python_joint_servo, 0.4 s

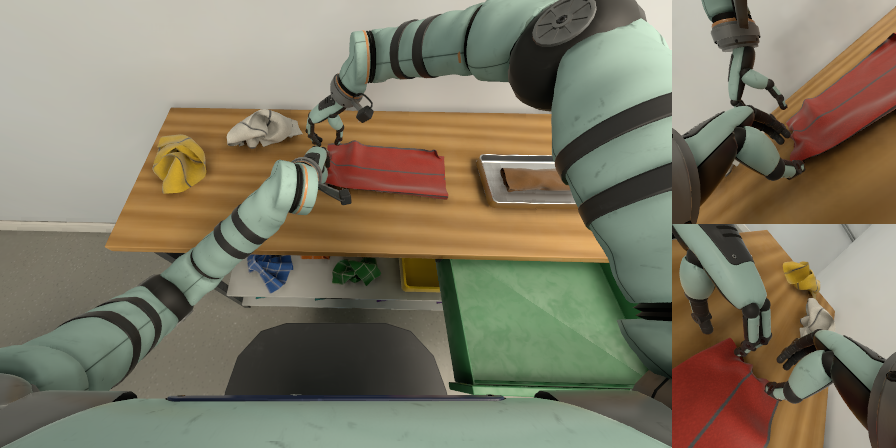R joints 107 22 -119 56 -36 48 109, 580 18 910, -2 -13 -99, 15 98 -13, 29, tips 12 19 104, 18 61 105, 3 60 105. L joints 34 16 -39 113 145 97 -156, 501 25 889, 27 -16 -95, -96 3 -27, 36, tips 13 -15 104, 18 -63 105, 4 -64 105. Torso joints 249. Base. Head 0 55. Camera 126 0 1355, 47 0 -88, 0 -100 0
right.servo_j([1.860, 0.383, -2.075, 0.969, -0.631, 0.842, 1.907])
right.gripper.move(0.029)
right.move_thumb(0.012, 0.019, 0.104)
right.move_index(0.018, 0.061, 0.105)
right.move_middle(0.003, 0.060, 0.105)
left.servo_j([0.593, 0.278, -0.673, 1.970, 2.538, 1.690, -2.729])
left.gripper.move(0.036)
left.move_thumb(0.013, -0.015, 0.104)
left.move_index(0.018, -0.063, 0.105)
left.move_middle(0.004, -0.064, 0.105)
torso.move(0.249)
base.move(0.000, 0.000, 0.000)
head.move(-0.002, 0.959)

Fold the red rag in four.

right.servo_j([1.868, 0.363, -2.084, 0.936, -0.638, 0.872, 1.906])
right.gripper.move(0.030)
right.move_thumb(0.013, 0.018, 0.104)
left.servo_j([0.584, 0.259, -0.673, 1.911, 2.547, 1.632, -2.710])
left.gripper.move(0.035)
left.move_thumb(0.012, -0.016, 0.104)
left.move_middle(0.004, -0.062, 0.105)
